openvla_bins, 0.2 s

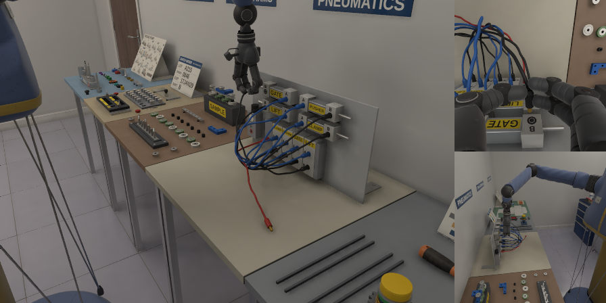R 76 -210 1285, 7 89 46, -45 -38 81, 3, tips 0 -16 159, 15 6 161, -15 14 161. Base. Camera 639, -3 -90 -43

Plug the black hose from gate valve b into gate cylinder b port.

135 130 134 128 128 128 0 128 128 128 128 128 128 128 128 128 128 128 128
